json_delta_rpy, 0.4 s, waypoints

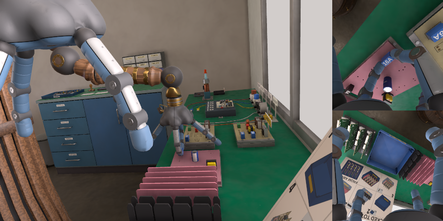R 709 -209 339, 0 0 -100, 0 100 0, 195, tips 0 -110 179, 109 0 179, 0 109 179, -109 0 179. L 550 370 37, 0 0 -100, -33 94 0, 26, tips 0 22 180, 143 0 160, 0 -23 179, -146 0 157. Base. Camera 973 -407 428, -50 83 -25, 87 48 -13

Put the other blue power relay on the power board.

{"right": {"position": {"x": 0.2, "y": 0.0, "z": -0.3}}, "left": {"position": {"x": 0.6, "y": 0.5, "z": 6.1}, "rotation": {"roll": 0.0, "pitch": 0.1, "yaw": 1.0}, "grip": 0.04, "thumb": {"thumb_x": 0.0, "thumb_y": -24.2, "thumb_z": -15.9}, "index": {"index_x": -7.2, "index_y": 0.0, "index_z": 5.2}, "middle": {"middle_x": 0.0, "middle_y": 35.8, "middle_z": -23.7}, "ring": {"ring_x": 8.2, "ring_y": 0.0, "ring_z": 7.2}}, "base": {"forward": 0.1, "left": 0.1, "turn_left": 0.0}}
